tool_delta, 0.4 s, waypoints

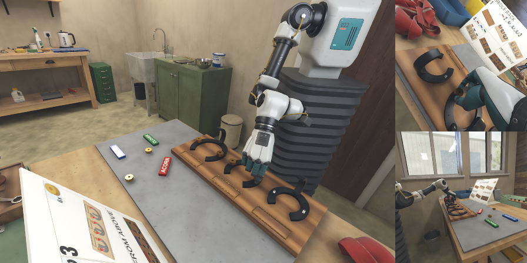R 203 391 427, 0 100 0, -41 0 -91, 9, tips 14 31 124, 16 65 126, 6 45 70, -10 41 63, -22 41 56. Base. Camera 447, 2 50 87, 100 -5 0

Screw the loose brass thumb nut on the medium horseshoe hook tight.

R501500500500500500504t490498500i510502500m500500499r500500500l500500500
